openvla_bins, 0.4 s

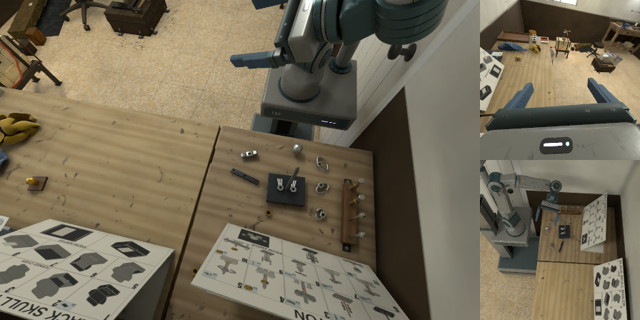R 17 -224 381, -81 -18 56, 31 -94 15, 110. Base. Camera 1526, -2 -42 -91

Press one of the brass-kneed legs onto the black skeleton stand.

128 128 128 128 128 128 255 88 128 129
